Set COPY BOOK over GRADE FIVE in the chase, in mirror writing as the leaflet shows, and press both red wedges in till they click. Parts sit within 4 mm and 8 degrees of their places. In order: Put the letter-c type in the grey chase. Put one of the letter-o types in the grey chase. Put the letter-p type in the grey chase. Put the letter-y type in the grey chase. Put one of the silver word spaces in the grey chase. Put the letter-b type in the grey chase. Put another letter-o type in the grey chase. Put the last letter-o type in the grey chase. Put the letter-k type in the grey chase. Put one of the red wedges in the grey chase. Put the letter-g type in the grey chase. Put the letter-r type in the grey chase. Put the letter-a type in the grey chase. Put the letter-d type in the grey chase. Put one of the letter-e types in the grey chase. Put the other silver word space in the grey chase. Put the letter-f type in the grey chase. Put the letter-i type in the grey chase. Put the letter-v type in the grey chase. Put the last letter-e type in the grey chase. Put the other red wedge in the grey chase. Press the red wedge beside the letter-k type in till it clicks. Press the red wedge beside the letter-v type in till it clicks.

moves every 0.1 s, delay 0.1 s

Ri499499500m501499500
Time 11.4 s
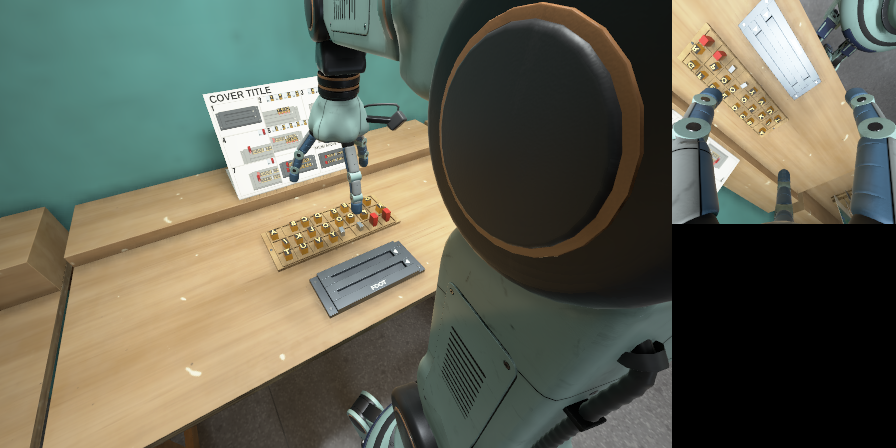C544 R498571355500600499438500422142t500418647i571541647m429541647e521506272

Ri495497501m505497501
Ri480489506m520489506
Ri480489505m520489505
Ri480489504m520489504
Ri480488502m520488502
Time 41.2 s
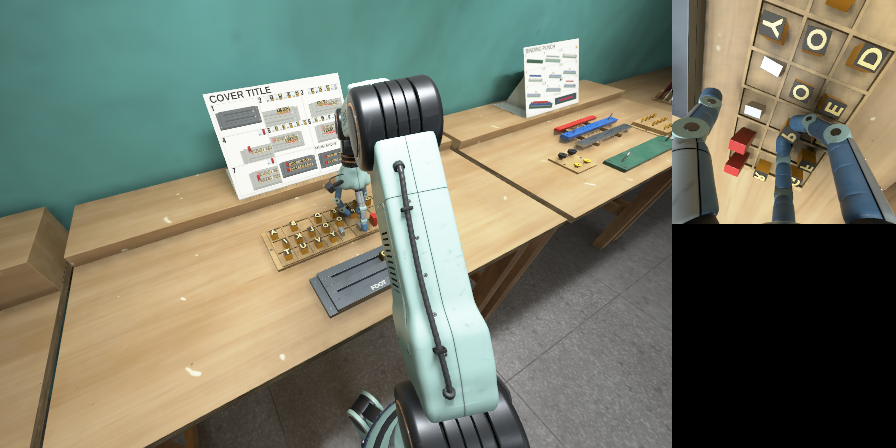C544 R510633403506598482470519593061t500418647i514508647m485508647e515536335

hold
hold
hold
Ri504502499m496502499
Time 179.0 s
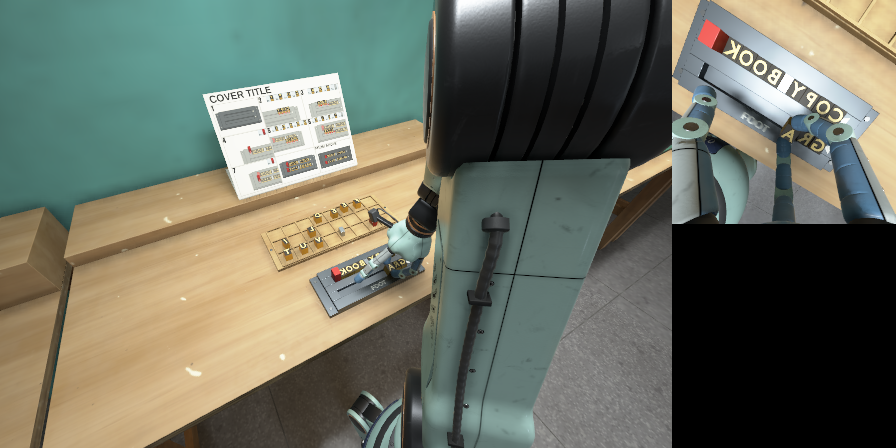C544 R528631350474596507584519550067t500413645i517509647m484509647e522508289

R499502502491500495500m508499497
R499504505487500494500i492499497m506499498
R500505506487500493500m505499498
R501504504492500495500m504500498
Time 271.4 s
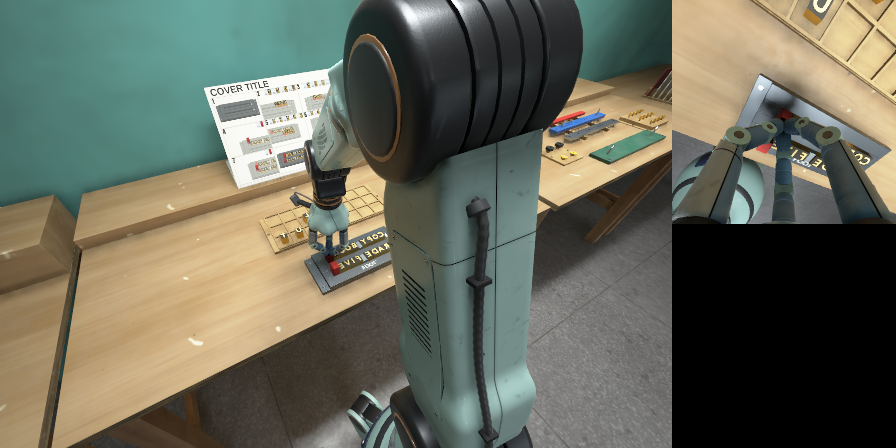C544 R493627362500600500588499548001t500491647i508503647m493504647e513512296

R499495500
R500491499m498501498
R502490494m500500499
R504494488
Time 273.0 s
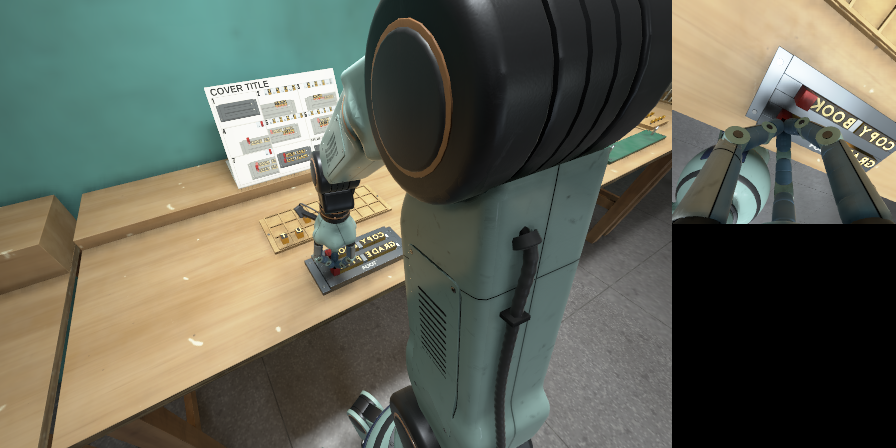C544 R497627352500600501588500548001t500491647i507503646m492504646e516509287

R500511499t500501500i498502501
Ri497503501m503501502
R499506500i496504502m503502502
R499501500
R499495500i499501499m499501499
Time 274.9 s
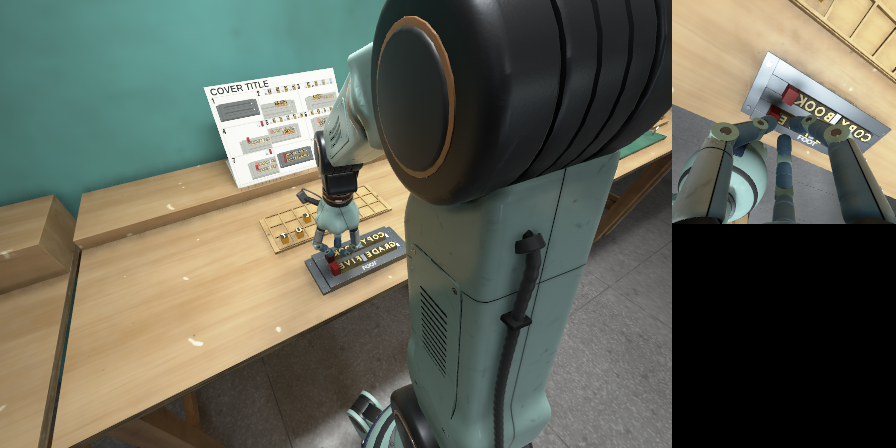C544 R498620356500600500588500548033t500472650i519512650m481512650e517509287

Rt500471499i520511502m480511502
Rt500472498i520511501m480511501
Rt500479498i520511500m480511500
Rt500485498i520511498m480511498
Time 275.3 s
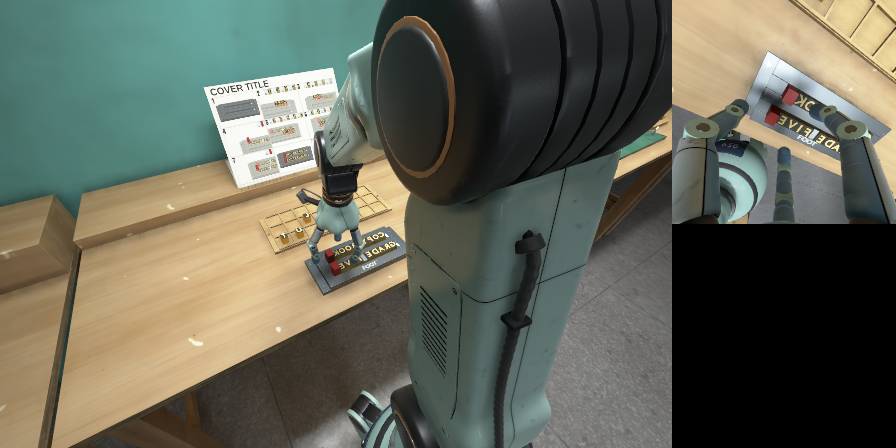C544 R498620356500600500588500548085t500441651i540523653m460523653e517509287

Rt500489498i520511496m480511496
Rt500490498i520511494m481511494
Rt500491498i514508495m486508495
R500498500t500492498
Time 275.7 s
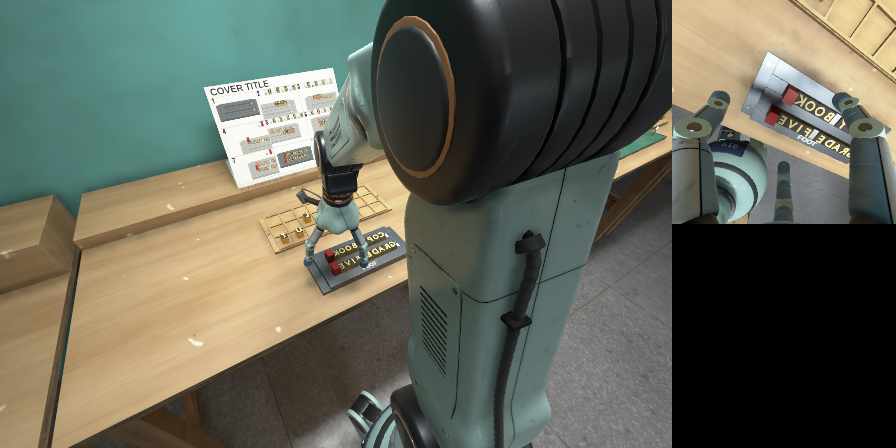C544 R498620356500600500588500548136t500422648i566537649m435537649e517509287

R501490499
R501480497t500499499
R502467495
R504457493t500502500
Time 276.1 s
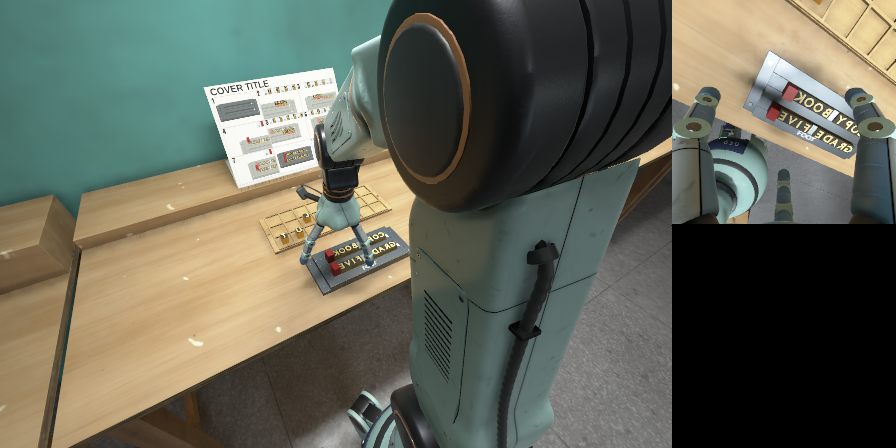C544 R499614355500600500588500548142t500417646i571540647m429540647e519507281

R504453492
R504454492
R503465494
R502476497
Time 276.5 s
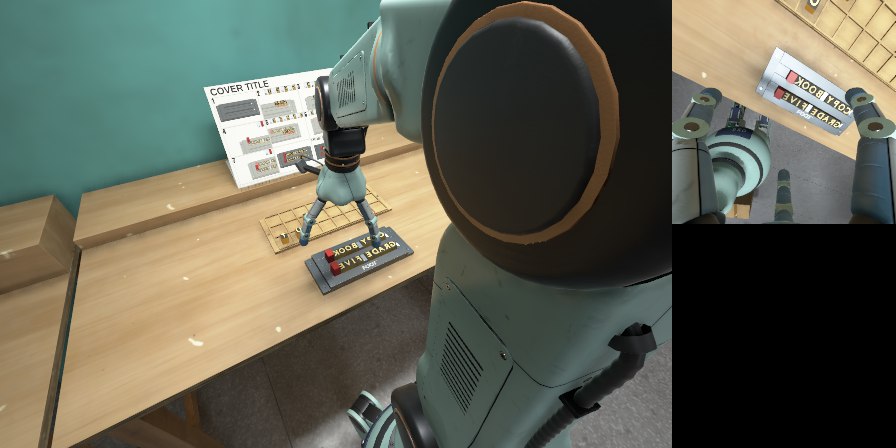C544 R500595352500600501588500548142t500418646i571541647m429541647e522506271

R501488499
R500497500
hold
hold
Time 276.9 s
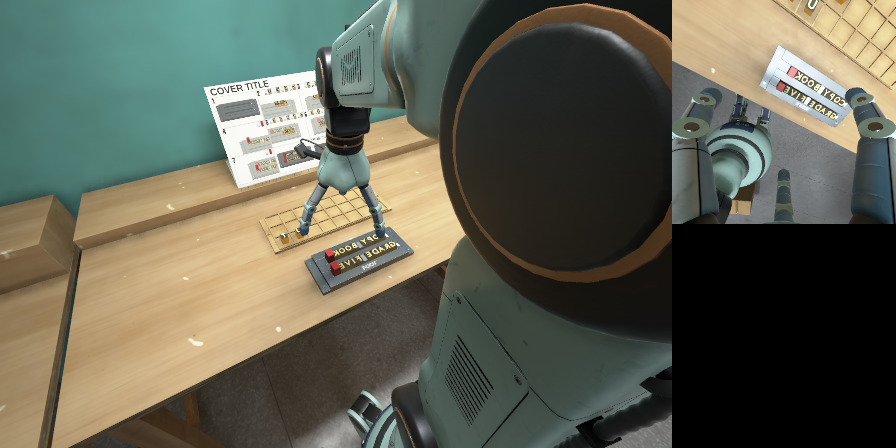C544 R501590352500600500588500547142t500418646i571541647m429541647e522506270

hold
hold
hold
hold
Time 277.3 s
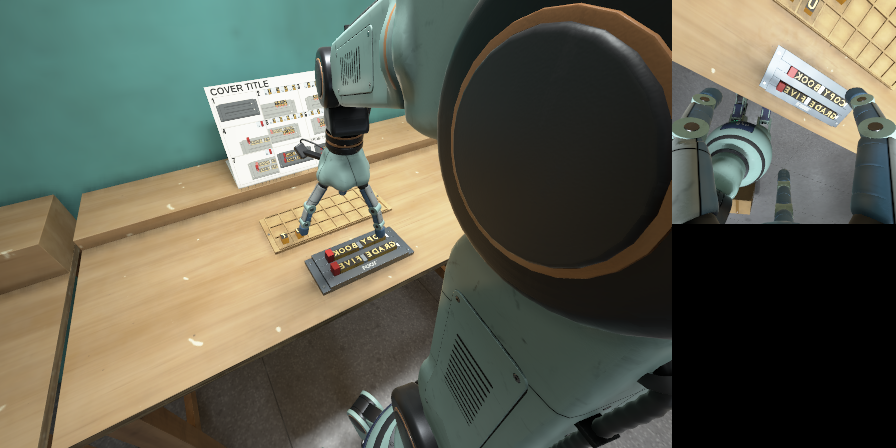C544 R501590352500600500588500548142t500418646i571541647m429541647e522506270

hold
hold
hold
hold
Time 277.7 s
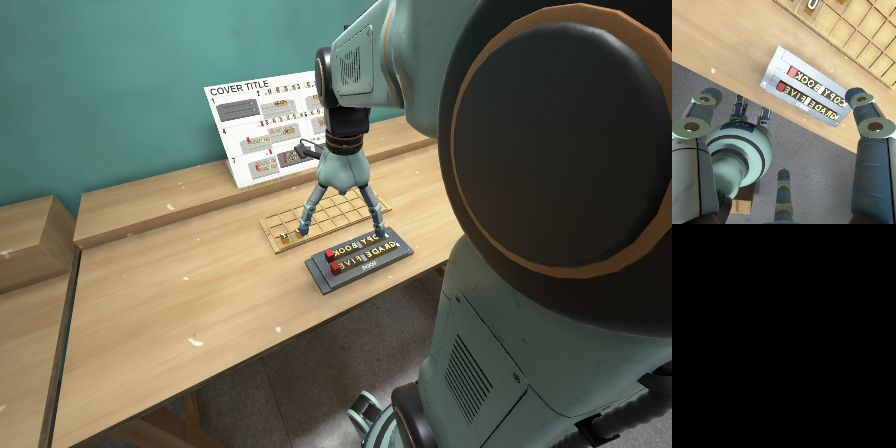C544 R501590352500600500588500548142t500418646i571541647m429541647e522506270

done
